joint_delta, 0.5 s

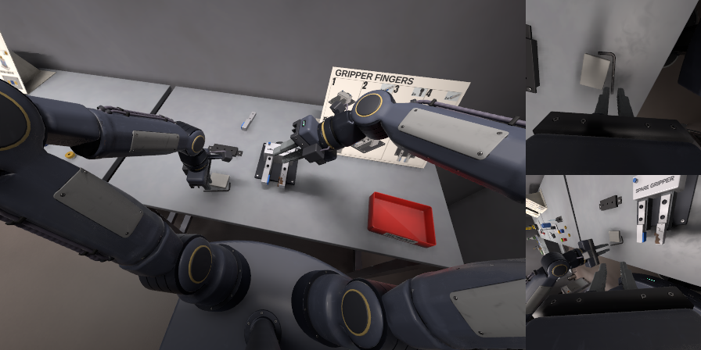R joints -5 13 24 112 23 47 13, 353 38 236, -1 71 -71, 1 -71 -71, 25. L joints 6 8 -1 130 -30 43 -63, 314 268 59, 0 0 -100, -97 -22 0, 14. Torso joints 525. Base. Head 13 58. Camera 38 16 644, 51 12 -85, 23 -97 0

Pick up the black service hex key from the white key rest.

L521562471518455415528500 B500500500
